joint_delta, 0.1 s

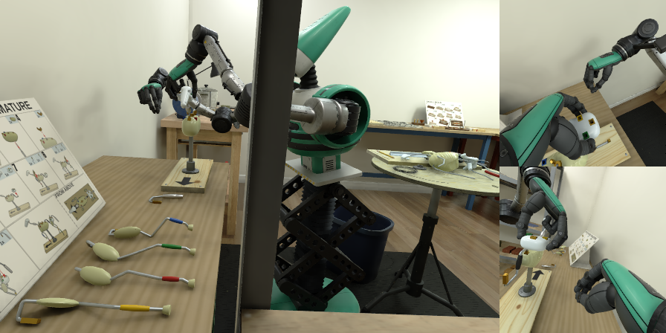R joints 71 32 -14 70 97 -94 -28, 601 -188 1059, -13 52 -84, 52 76 39, 0, tips 16 41 123, 24 50 125, 6 50 124, -10 42 60, -22 41 55. L joints 103 12 -56 87 74 -94 63, 506 -90 1123, -25 -31 -92, -95 27 16, 46, tips 15 -16 124, 24 -77 125, 7 -77 125, -10 -43 56, -22 -42 51. Torso joints 189. Base. Camera 632 1069 1190, -31 -92 -26, -95 30 7

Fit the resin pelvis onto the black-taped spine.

R499500500499500501499500t501502499i500498499m500499499r500500500l500500500 L526481440531517497560485t501487498i500507499m500506499r500500500l500500500 B500500500
